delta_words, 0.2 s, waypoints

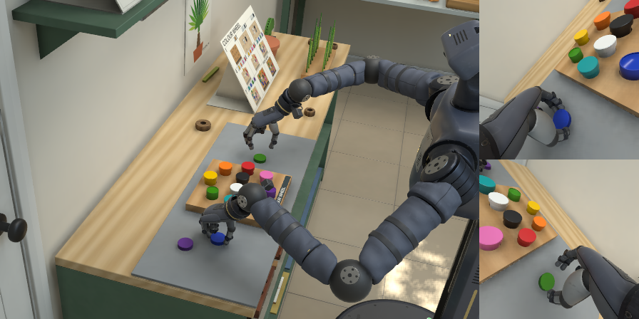R 141 1042 1654, 0 100 0, -100 0 -6, 49, tips 15 15 124, 23 79 125, 6 79 125, -10 41 66, -21 39 59. L 15 1087 1248, 0 100 0, 81 0 -59, 35, tips 15 -21 124, 24 -69 125, 6 -72 125, -10 -40 61, -21 -40 55. Base. Camera 1111, 4 55 83, 100 -7 0

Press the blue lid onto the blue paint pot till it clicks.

R right 0 close 1t500499500m500500500r500500500l500500499 L near 1 tipaway 0 close 14t501485497i499507499m500508498r500500498l500500499 B500500500
